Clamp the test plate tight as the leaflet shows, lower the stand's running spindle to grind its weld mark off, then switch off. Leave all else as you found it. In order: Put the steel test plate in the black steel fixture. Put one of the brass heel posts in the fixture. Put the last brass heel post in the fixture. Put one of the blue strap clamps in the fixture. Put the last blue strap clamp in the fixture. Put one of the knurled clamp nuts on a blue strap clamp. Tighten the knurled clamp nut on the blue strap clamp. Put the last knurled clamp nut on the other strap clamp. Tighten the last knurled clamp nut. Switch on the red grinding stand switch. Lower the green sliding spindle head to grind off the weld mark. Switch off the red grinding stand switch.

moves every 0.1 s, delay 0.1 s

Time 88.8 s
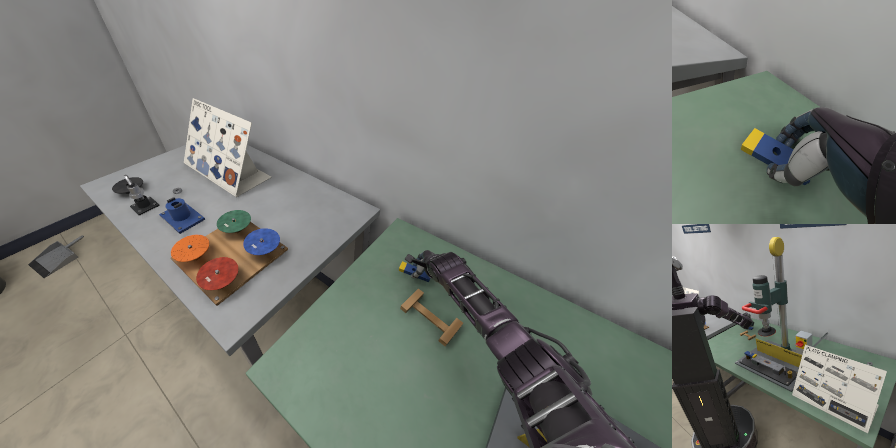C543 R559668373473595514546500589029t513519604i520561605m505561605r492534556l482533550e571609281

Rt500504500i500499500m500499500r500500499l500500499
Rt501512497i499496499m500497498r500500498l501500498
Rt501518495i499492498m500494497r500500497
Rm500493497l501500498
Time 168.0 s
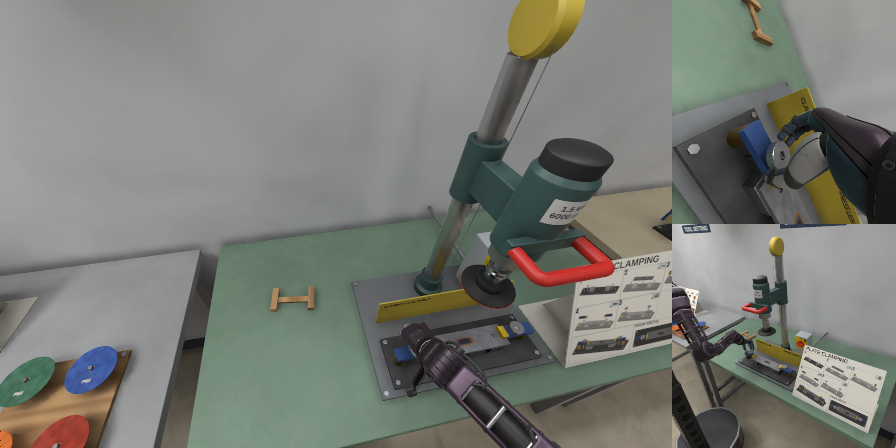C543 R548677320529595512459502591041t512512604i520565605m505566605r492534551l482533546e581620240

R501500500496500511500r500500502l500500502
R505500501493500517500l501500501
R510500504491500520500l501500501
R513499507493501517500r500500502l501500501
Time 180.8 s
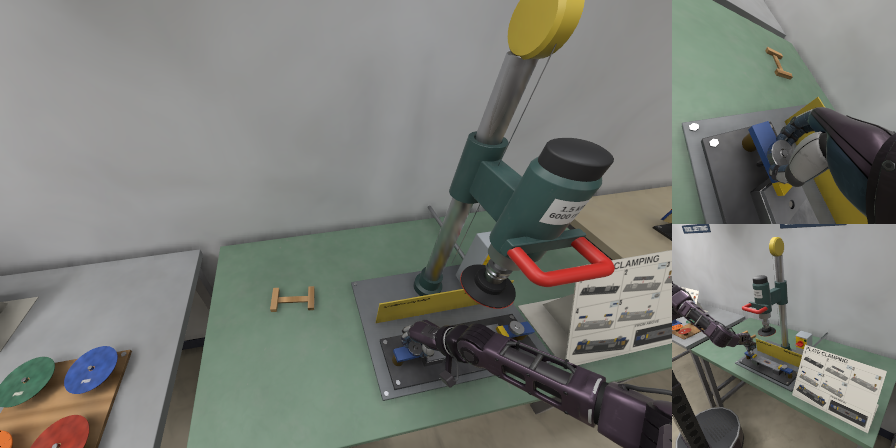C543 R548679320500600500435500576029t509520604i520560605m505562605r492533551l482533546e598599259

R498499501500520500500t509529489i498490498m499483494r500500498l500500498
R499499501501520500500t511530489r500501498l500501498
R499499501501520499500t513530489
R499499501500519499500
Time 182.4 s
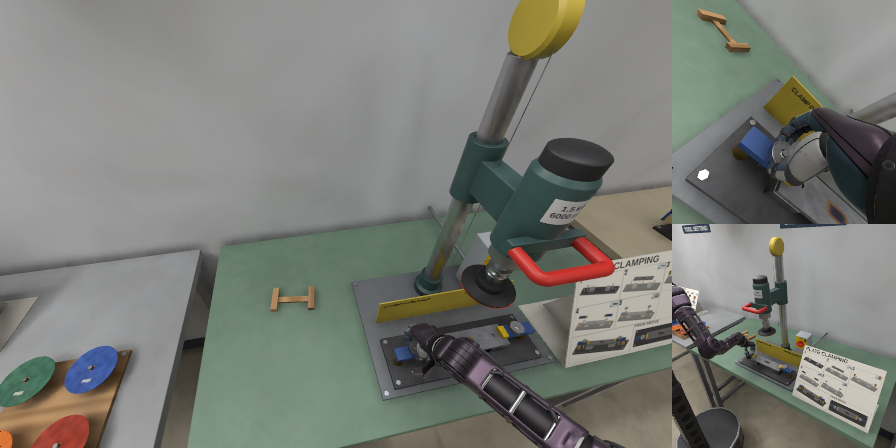C543 R548679320499600500478499598027t512520604i520559605m506562605r491536547l482535543e589613245

R499500500500500500500
hold
hold
hold
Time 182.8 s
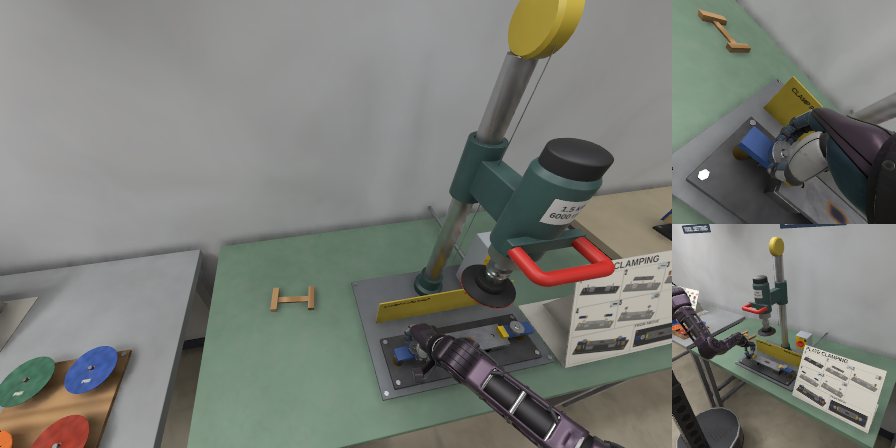C543 R548679320499600501477499597027t512520604i520559605m506562605r491536547l482535543e589612245

R499500500500500500500
hold
hold
hold
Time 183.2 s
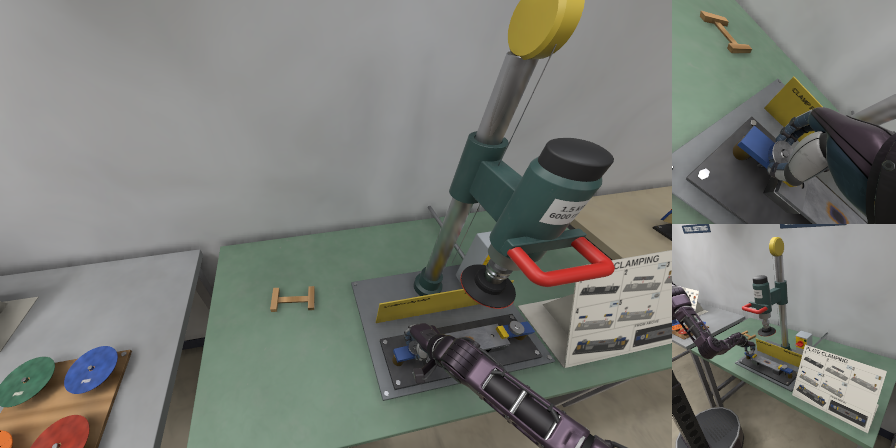C543 R548679320499600501476499597027t512520604i520559605m506562605r491536547l482535543e589612245

Rt511528489
Rt505514496i499496499m499491497
Rt499500500i500501500m500500501
Rt500498500i500503500m500502500
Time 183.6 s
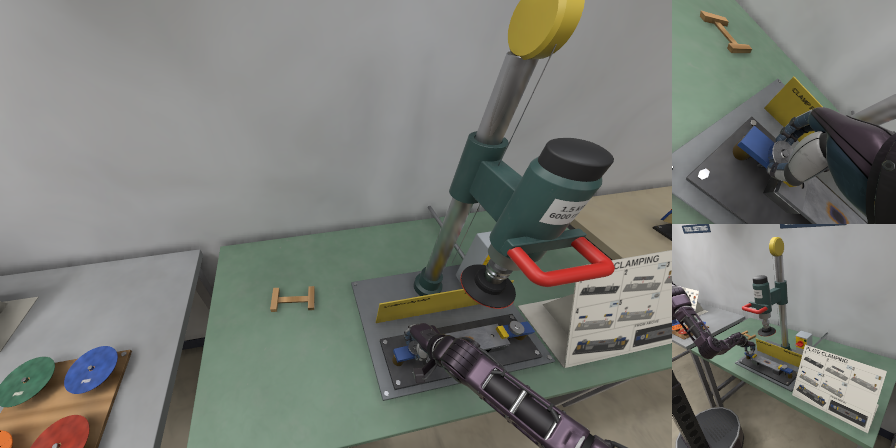C543 R548679320499600500476499597028t513520604i520559605m506562605r491536547l482535543e590612245

Rt501496500i500504500m500504500
Rt501493499i500506500m500506499r500499502l500500501
Rt501494500r500499503l500499503
Rt500497500i500502500m500499500r500498506l501498505
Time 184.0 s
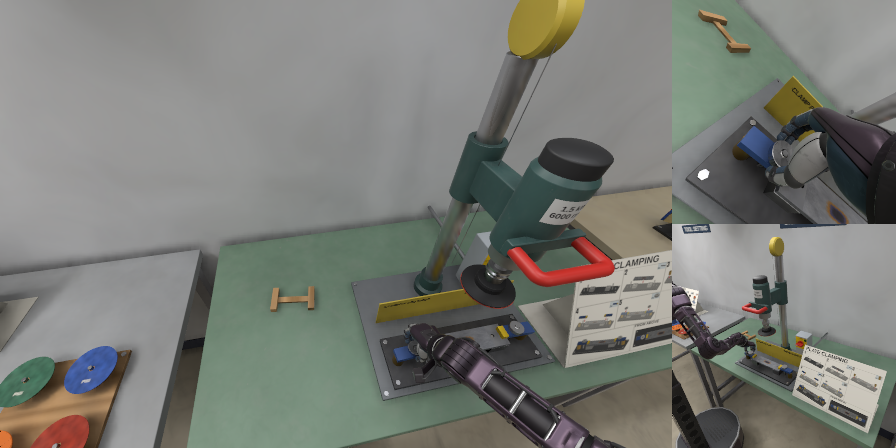C543 R548679320499600500477499597039t513514604i520564605m506567605r492536548l482535543e589612245

Rt500498500i500502500m500499500
R500492500500501499500t500497500i500504500m499501500r500500503l500500503
R502481499500502499500r500500502l500500502
R508467494503503500500r500500502
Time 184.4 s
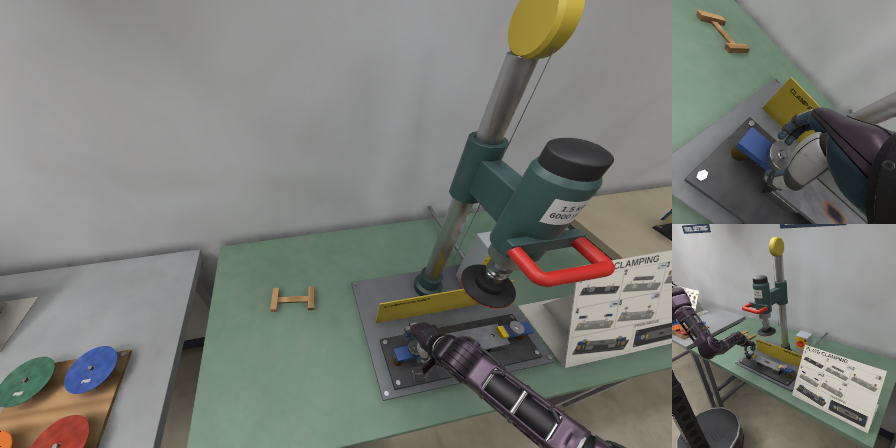C543 R548677320500600501478499598045t513511604i520568605m505568605r492534553l482533548e590612244

R516455486508506502500m500501500l500500501
R526453477512507502500l500500501
R534457471514507502500r500500501
R538460470513506502500
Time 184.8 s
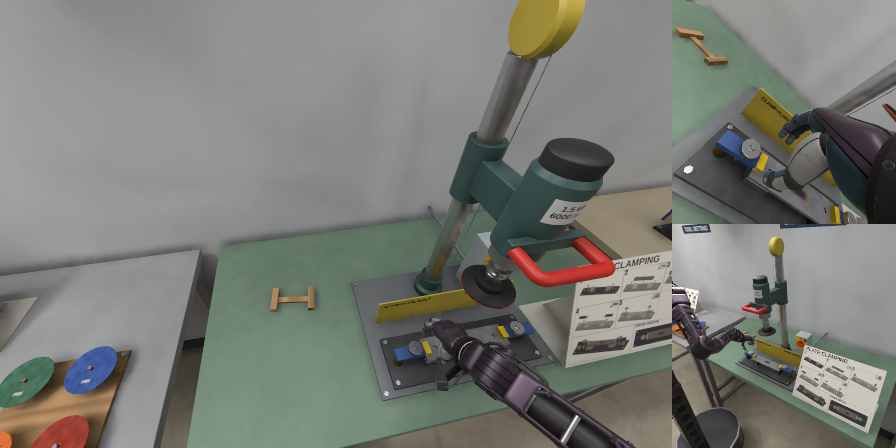C543 R557659313498599513486487598048t513509604i520570605m505569605r492534555l482533549e598603235

R540461472511504501500
R536467478508501500500
R530475483504499500500
R526481487502498500500e501474475
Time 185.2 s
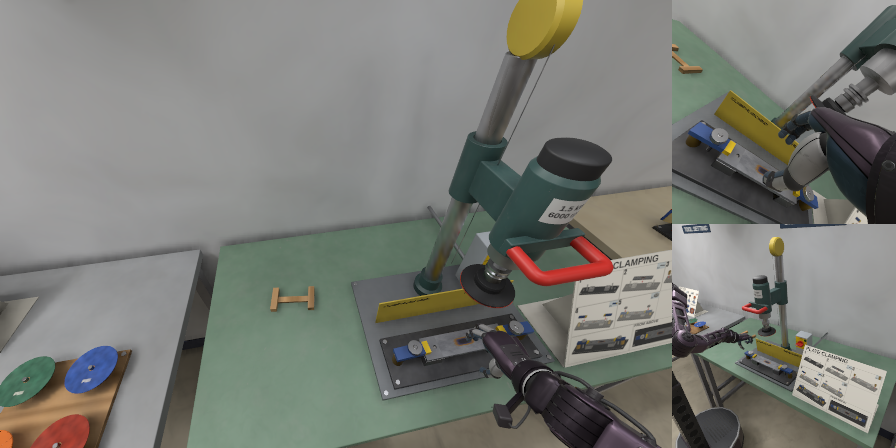C543 R573644303497596527491473596048t513509604i520570605m505569605r492534555l482533550e605585216

R526483489e491491469
R528486488501498499500e483504466
R529490487501497499500e481508470
R531492487501497500500e484507477
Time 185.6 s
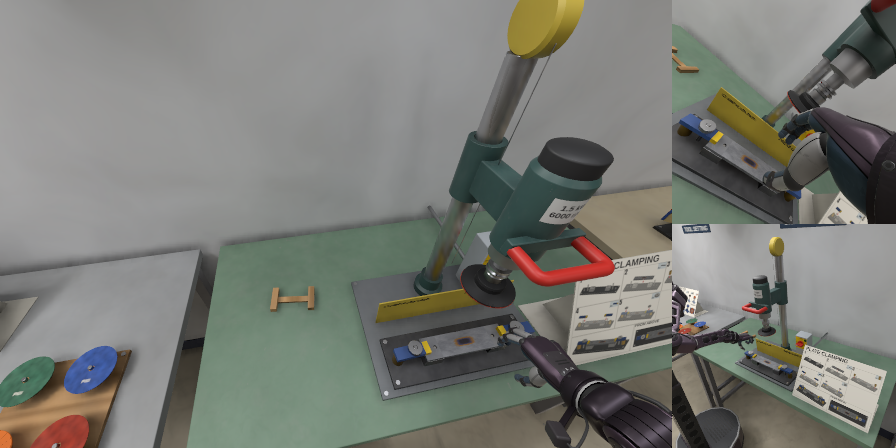C543 R584638298496596528488472595048t513509604i520570605m505569605r492534555l482533550e602579204

R530494489501497500500e488505484
R529496490e490506489
R524498492e491508492
R512499496e495506496
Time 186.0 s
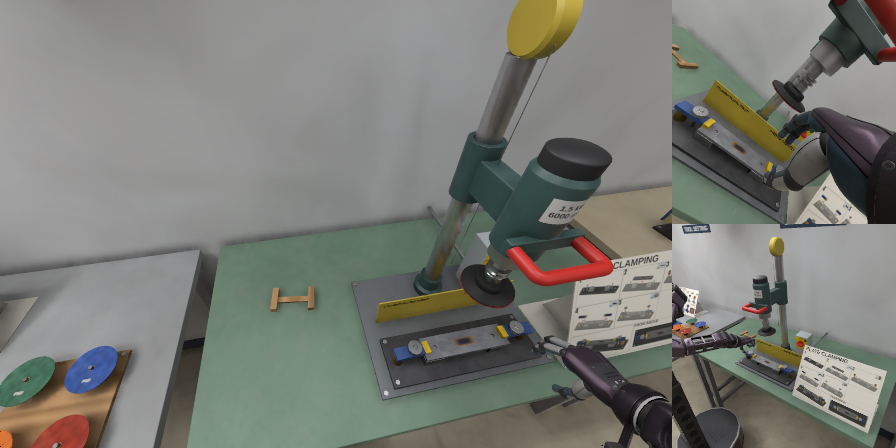C543 R597635293495596529485470594048t513509604i520570605m505569605r492534555l482533550e596582196

hold
hold
hold
hold
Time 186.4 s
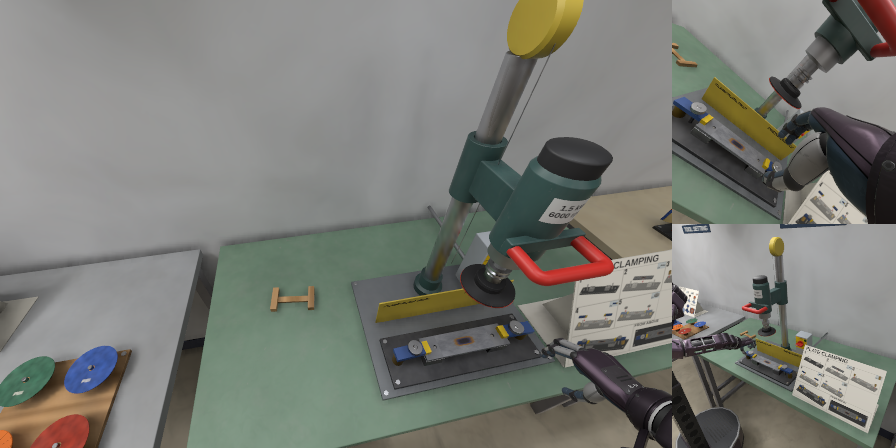C543 R599635292495596529485470594048t513509604i520570605m505569605r492534555l482533550e595583195

hold
R497500502
hold
hold
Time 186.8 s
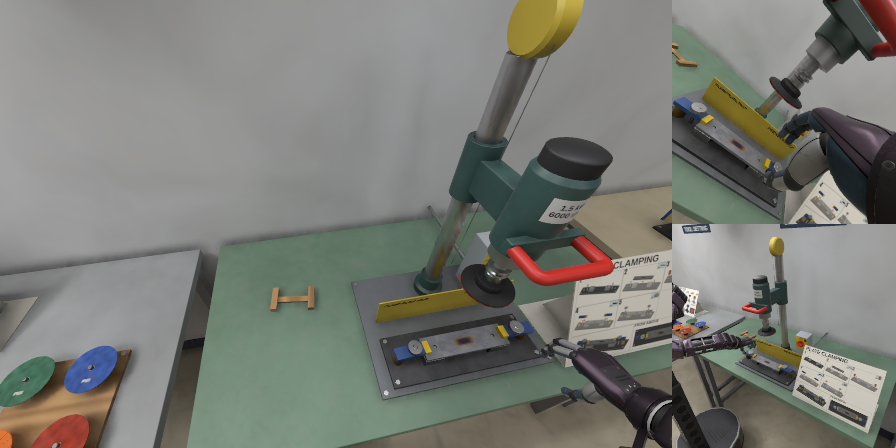C543 R599635292495596529485471594048t513509604i520570605m505569605r492534555l482533550e595583195

hold
R499501501
R499505501e500506501
R499512501e500513500
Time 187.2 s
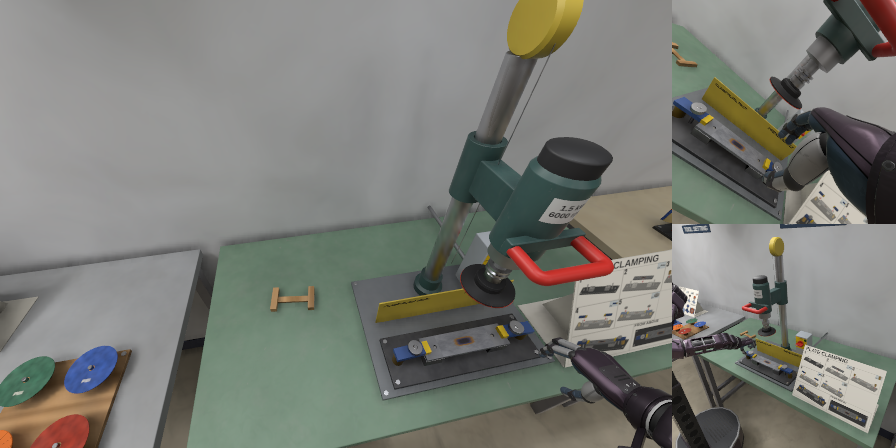C543 R599636292495596529485470594048t513509604i520570605m505569605r492534555l482533550e595583195

R499520501e500520500
R499525501e500524501
R498528501e500525501
R498525501e500524501
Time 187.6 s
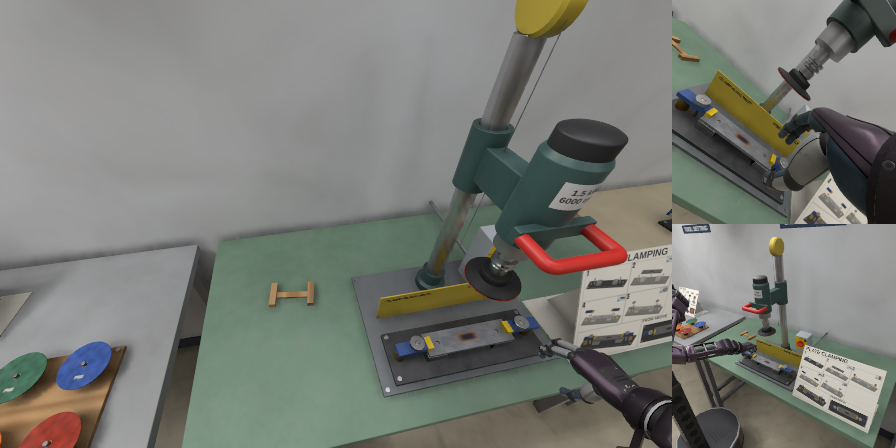C543 R599637292495596529485470594048t513509604i520570605m505569605r492534555l482533550e595582195

R498522501e500523501
R499521501e500522500
R499521501e500522500
R499521501e500522500
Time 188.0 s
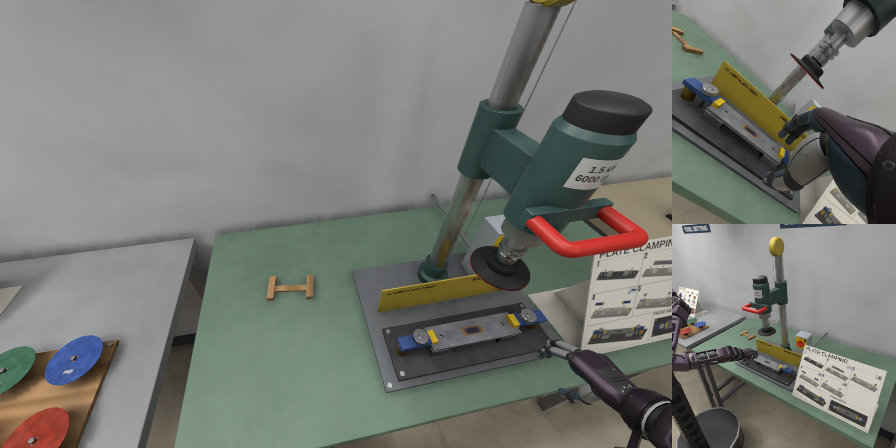C543 R599637292495596529485471594048t513509604i520570605m505569605r492534555l482533550e595583196

R498520501e500521500
R498520501e500520500
R499517501e501518500
R499511501e501516499
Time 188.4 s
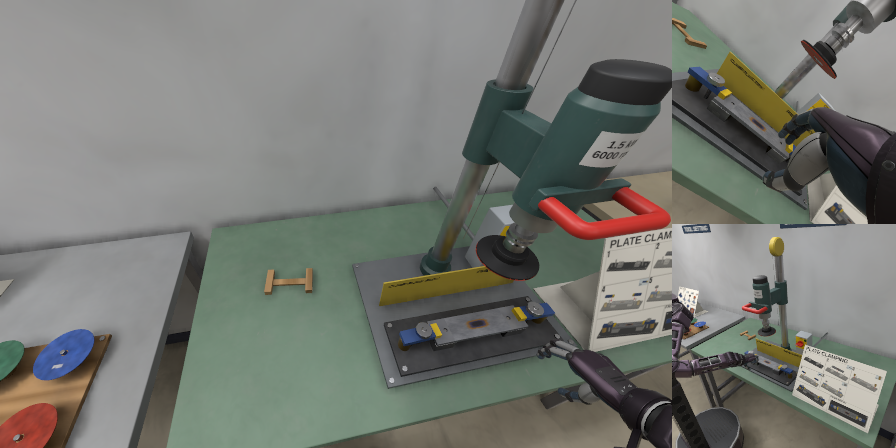C543 R599637292495596529485471594048t513509604i520570605m505569605r492534555l482533550e595583195

hold
hold
hold
hold
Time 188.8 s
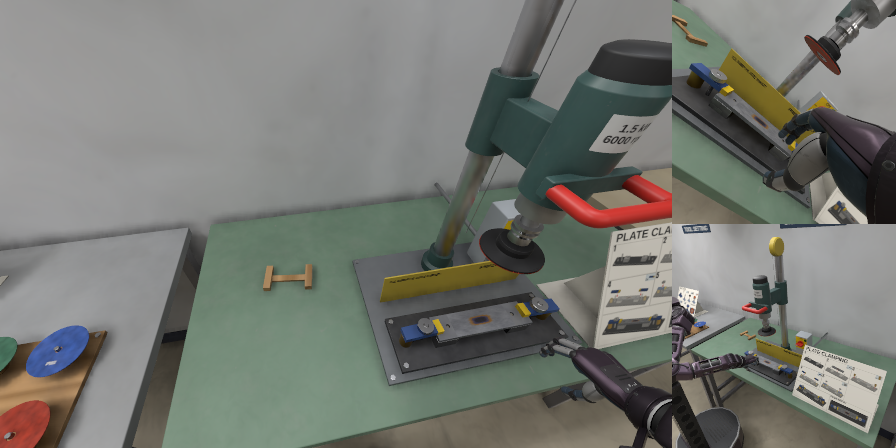C543 R599635292495596529485471594048t513509604i520570605m505569605r492534555l482533550e595583195

R499501501
R501501503
R508501510e502509509
R516501519502501500500e498523515
